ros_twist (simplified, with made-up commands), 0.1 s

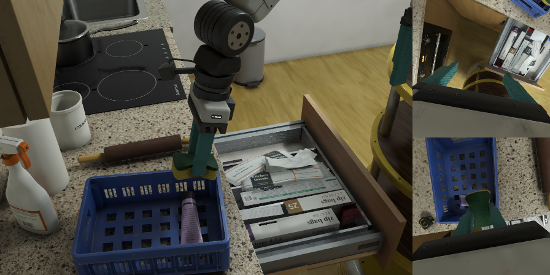R 789 -34 324, 26 5 -97, -13 -99 -8, 36. L 499 177 516, 0 0 -100, 0 -100 0, 110. Camera 966 551 865, -25 -74 -62, -93 36 -5

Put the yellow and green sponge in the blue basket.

right_twist: {linear: {x: 0.164, y: 0.093, z: 0.006}, angular: {x: 0.00, y: -0.08, z: 0.00}}
right_gripper: {position: 0.034}
left_twist: {linear: {x: 0.000, y: 0.000, z: 0.000}, angular: {x: 0.00, y: 0.00, z: 0.00}}
left_gripper: {position: 0.110}
